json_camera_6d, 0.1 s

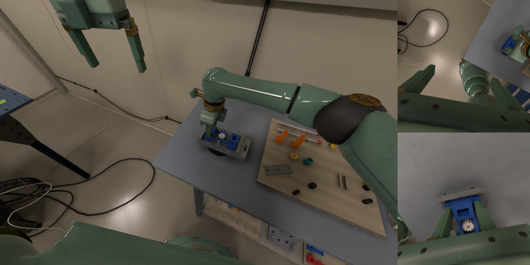R 49 -12 568, 0 62 78, 44 -71 56, 42. L -186 -156 324, 0 62 78, 98 15 -12, 110. Base. Camera 514, 0 -62 -78
{"right": {"position": [0.049, -0.012, 0.568], "rotation": [-0.900, -0.340, 0.272, 0.436, -0.707, 0.557], "gripper": 0.042}, "left": {"position": [-0.186, -0.156, 0.324], "rotation": [0.191, -0.770, 0.608, 0.981, 0.150, -0.119], "gripper": 0.110}, "base": [0.000, 0.000, 0.000]}

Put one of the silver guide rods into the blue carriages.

{"right": {"position": [0.049, -0.016, 0.562], "rotation": [-0.900, -0.340, 0.272, 0.435, -0.708, 0.557], "gripper": 0.051}, "left": {"position": [-0.186, -0.156, 0.324], "rotation": [0.191, -0.771, 0.608, 0.982, 0.150, -0.119], "gripper": 0.110}, "base": [0.000, 0.000, 0.000]}
